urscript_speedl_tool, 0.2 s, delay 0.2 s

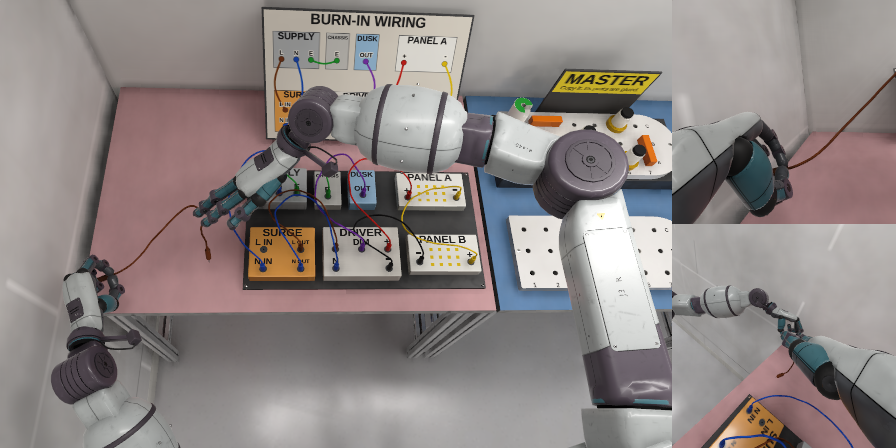R -76 953 460, 5 99 -16, -96 1 -27, 35, tips 72 128 91, 38 177 120, 6 190 126. L -412 1089 358, 11 77 63, 60 45 -66, 0, tips 25 -49 134, 29 -67 137, 9 -56 78. Base. Camera 1201, 7 91 41, 100 -7 0

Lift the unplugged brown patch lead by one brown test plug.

speedl(in_tool([0.027, 0.001, 0.007, -0.08, 0.15, 0.08]), a=5) # right
rq_move(179) # right
set_thumb([0.000, 0.000, 0.000]) # right
set_index([0.000, 0.000, 0.000]) # right
set_middle([0.000, 0.000, 0.000]) # right
speedl(in_tool([0.001, 0.006, -0.007, 0.02, 0.00, 0.01]), a=5) # left
rq_move(254) # left
set_thumb([0.000, 0.000, 0.000]) # left
set_index([0.000, 0.000, 0.000]) # left
set_middle([0.000, 0.000, 0.000]) # left
set_base([0.000, 0.000, 0.00])
